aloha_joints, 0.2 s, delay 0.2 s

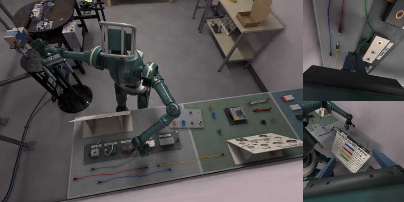R joints 62 79 -8 116 -49 87 -36, 331 -262 1361, 35 74 -58, 93 -19 32, 110. L joints 93 50 -109 85 79 -84 -18, 511 370 975, 0 30 -95, -83 -54 -16, 12. Torso joints 481. Base. Camera 690 444 2099, -46 -15 -88, -36 93 3
[1.616, 0.874, -1.902, 1.491, 1.378, -1.458, -0.320, 0.11, 1.077, 1.379, -0.133, 2.021, -0.850, 1.522, -0.623, 1.00, 0.481, 0.000, 0.000, 0.000]

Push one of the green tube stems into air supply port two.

[1.611, 0.961, -1.838, 1.674, 1.388, -1.225, -0.043, 0.00, 1.087, 1.375, -0.137, 2.019, -0.852, 1.527, -0.618, 1.00, 0.480, 0.000, 0.000, 0.000]
